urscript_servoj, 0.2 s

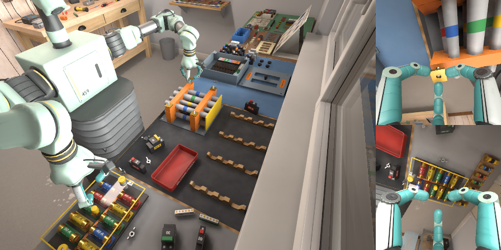R joints 130 55 -119 104 -103 109 -73, 451 -334 1012, 0 0 -100, -16 -99 0, 42, tips 0 -29 133, 25 14 132, -25 14 133. L joints 105 84 -103 125 -124 112 -66, 336 419 881, -2 1 -100, 32 -95 -2, 30, tips 0 23 132, 23 -12 133, -18 -10 132. Torso joints 280. Base. Camera 814 -429 1492, -36 61 -70, 88 48 -4
servoj([2.2638, 0.9680, -2.0793, 1.8166, -1.8056, 1.9065, -1.2740]) # right
rq_move(180) # right
set_thumb([0.000, -0.029, 0.133]) # right
set_index([0.025, 0.014, 0.132]) # right
set_middle([-0.025, 0.014, 0.133]) # right
servoj([1.8329, 1.4600, -1.8032, 2.1867, -2.1665, 1.9488, -1.1564]) # left
rq_move(201) # left
set_thumb([0.000, 0.023, 0.132]) # left
set_index([0.023, -0.012, 0.133]) # left
set_middle([-0.018, -0.010, 0.132]) # left
set_torso([0.280])
set_base([0.000, 0.000, 0.0000])

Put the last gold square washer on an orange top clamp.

rq_move(181) # right
servoj([1.8229, 1.4555, -1.8097, 2.1800, -2.1679, 1.9416, -1.1640]) # left
rq_move(227) # left
set_thumb([0.000, 0.009, 0.123]) # left
set_index([-0.001, 0.001, 0.114]) # left
set_middle([-0.002, -0.006, 0.122]) # left
set_base([0.000, 0.000, -0.0004])
